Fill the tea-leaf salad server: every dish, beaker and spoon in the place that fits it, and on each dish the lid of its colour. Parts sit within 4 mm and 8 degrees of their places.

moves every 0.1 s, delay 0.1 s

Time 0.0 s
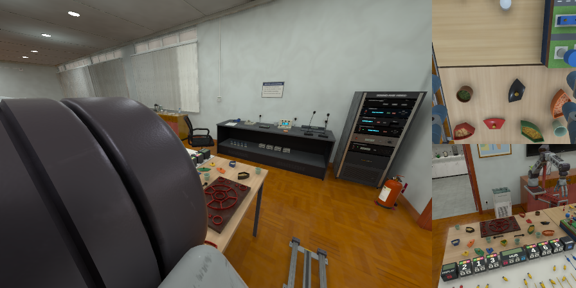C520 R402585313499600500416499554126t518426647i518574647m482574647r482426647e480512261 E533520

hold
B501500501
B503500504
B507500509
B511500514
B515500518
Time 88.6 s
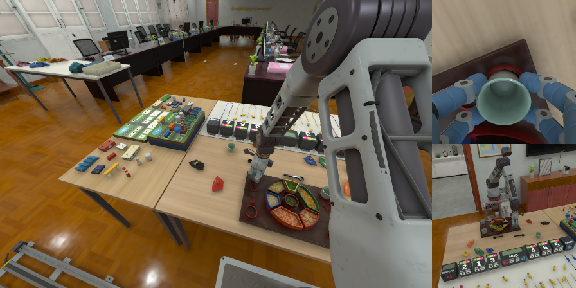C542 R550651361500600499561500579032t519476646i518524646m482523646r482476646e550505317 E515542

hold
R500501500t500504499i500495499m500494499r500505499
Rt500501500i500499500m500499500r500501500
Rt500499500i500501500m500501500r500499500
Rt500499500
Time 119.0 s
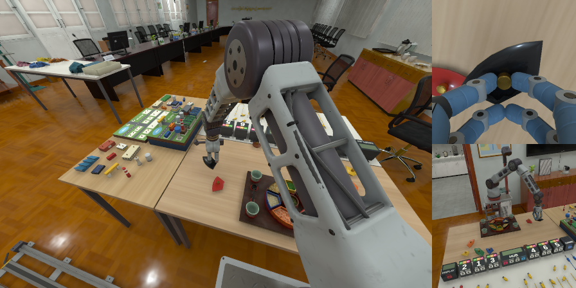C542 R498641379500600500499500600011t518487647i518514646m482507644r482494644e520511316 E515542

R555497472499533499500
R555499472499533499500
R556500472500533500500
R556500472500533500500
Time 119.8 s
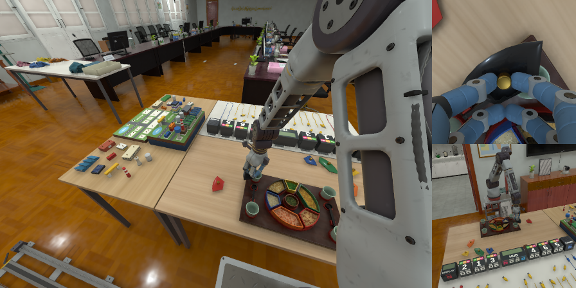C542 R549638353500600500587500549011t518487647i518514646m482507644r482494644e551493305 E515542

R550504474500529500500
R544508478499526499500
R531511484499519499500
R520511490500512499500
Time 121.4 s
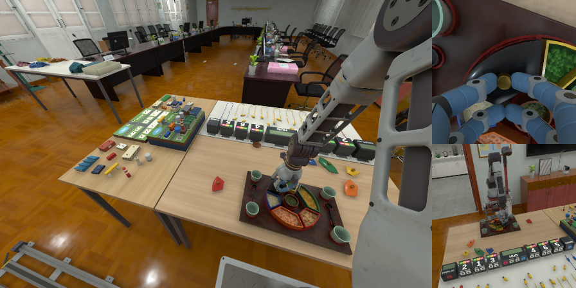C542 R573645340500600500600500504011t518487647i518514646m482507644r482494644e565495306 E515542

R500505500
hold
hold
hold
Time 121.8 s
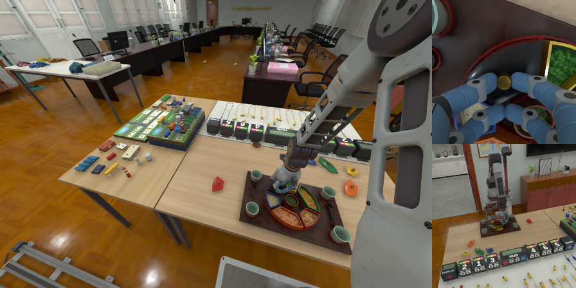C542 R573647340500600500600500504011t518487647i518514646m482507644r482494644e565496306 E515542

hold
R500501500t500503499i500494498m500499499r500501499
Rt500499500i500499500m500499500r500501500
Ri500501500m500501500r500499500
Rm500501500r500499500
Rt500499500i500501500m500501500r500498500
R500500500i500501500m500502500
R500494500t500495500i500505500m500506501r500494501
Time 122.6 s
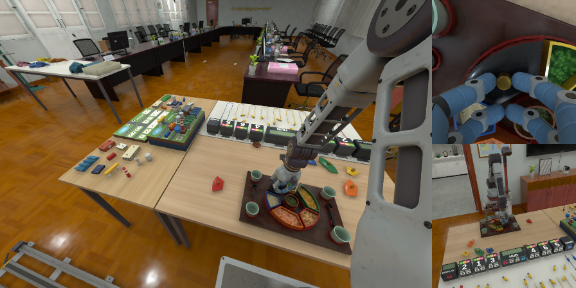C542 R573647340500600500600500504015t518485647i518516647m482509644r482492644e565496307 E515542

R500487501t500493500i500507500m500510502r500489502
R500482507i500506500m500510502r500489502
R499483517500499500500t500497500i500502500r500491501
R498489532500498500500m500504501
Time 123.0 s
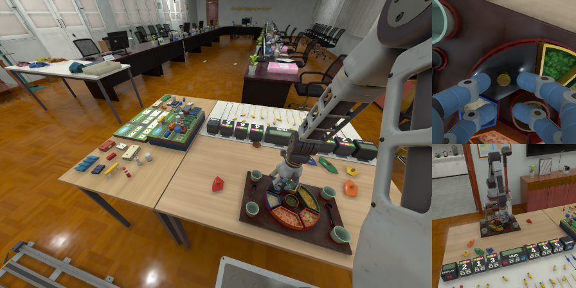C542 R573641342500600500600500504027t518479647i518522647m482518646r482483646e564493304 E515542

R498496547500497500500
R498500557500496500500m500502500
R498501562500495500500
R497501565500495500500
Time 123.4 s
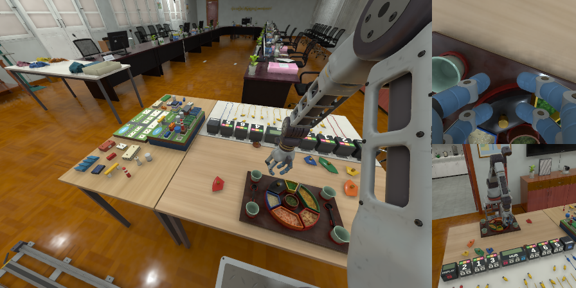C542 R572639363500600500600500509027t518478647i518522647m482521647r482479646e562498309 E515542

R497501565500496500500
R498500565501496500500
R498501565501496500500
R497503565501496500500
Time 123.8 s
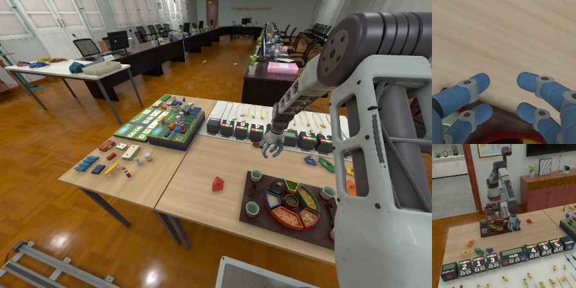C542 R571639391500600500599500516027t518478647i518521647m482521646r482479646e561512321 E515542

R497507564501496500500
R498514560501496500500
R498521553501496500500
R499520539
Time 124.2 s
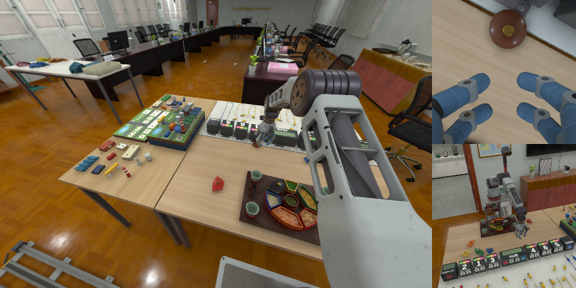C542 R570645420500600499597501523027t518478647i518521647m482521646r482479646e560542336 E515542

R499515526501498500500
R500507513
R500503505
hold
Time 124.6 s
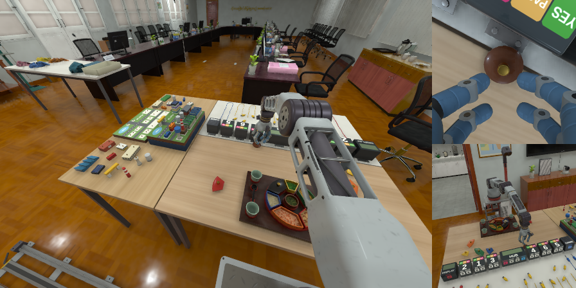C542 R569649427500600499597500524027t518478647i518521647m482521646r482479646e560554339 E515542

hold
R500507500
R499514501
R499519501
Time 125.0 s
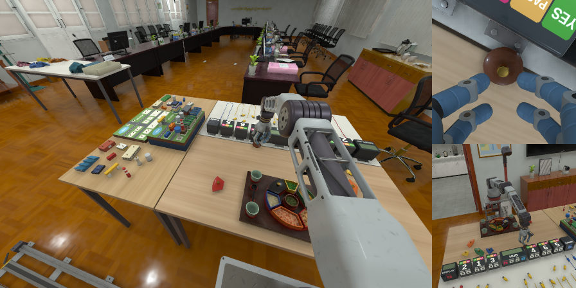C542 R569651427500600500597500524027t518478647i518521647m482521646r482479646e560555339 E515542

R500516500
R500513500
R500507500
R500504500
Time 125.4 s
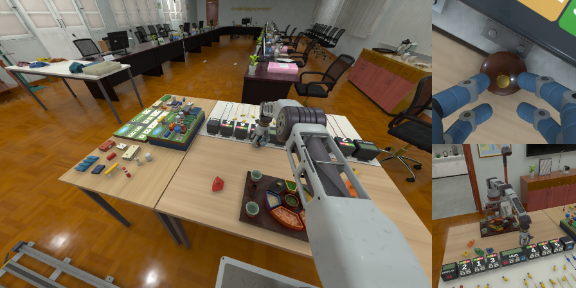C542 R569657427500600500597500524027t518478647i518521647m482521646r482479646e560560340 E515542

hold
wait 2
Rt500504500i500496500m500497500r500503500
R500501500t500506500i500495500m500495500r500504500
Ri500495500
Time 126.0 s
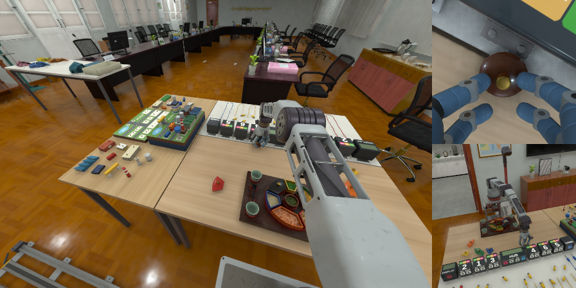C542 R569658427500600500597500524022t518481647i518519647m482520646r482481646e560561340 E515542

Rt500506500i500495500m500495500r500504500
Rt500505500i500495500m500495500r500504500
Rm500495500r500504500
Rt500501499i500499499m500499500r500501500
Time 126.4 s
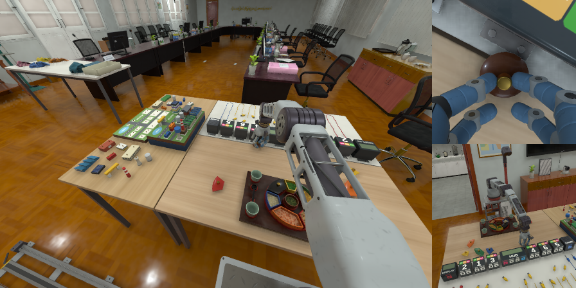C542 R569658427500600500597500524013t518486647i518515647m482514646r482485646e560561340 E515542

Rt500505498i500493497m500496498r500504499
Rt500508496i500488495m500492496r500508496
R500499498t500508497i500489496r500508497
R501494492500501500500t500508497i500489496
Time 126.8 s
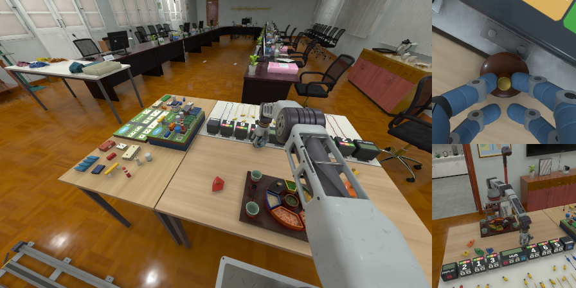C542 R569658427500600500597500524011t518487646i518514646m482509644r482490644e560561340 E515542

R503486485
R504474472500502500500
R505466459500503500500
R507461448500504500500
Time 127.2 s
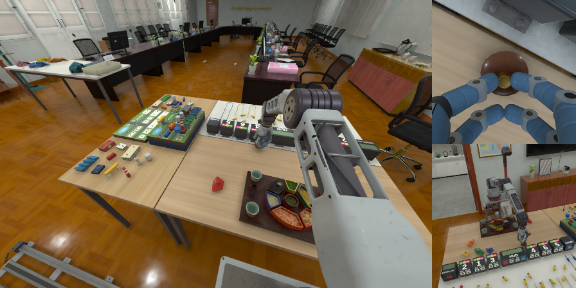C542 R571648415500600500598500521004t518491645i518511645m482507643r482493644e561538334 E515542

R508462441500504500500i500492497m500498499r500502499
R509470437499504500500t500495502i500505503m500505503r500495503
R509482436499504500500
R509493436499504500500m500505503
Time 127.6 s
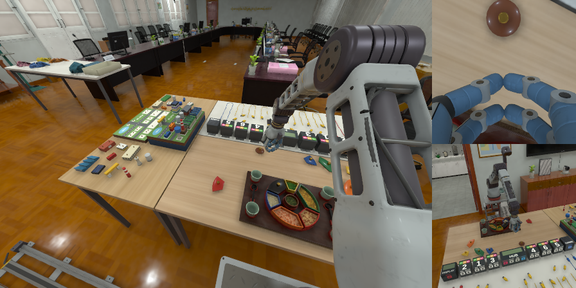C542 R574636389500600501599500515004t518490646i518509646m482510645r482490646e563510319 E515542

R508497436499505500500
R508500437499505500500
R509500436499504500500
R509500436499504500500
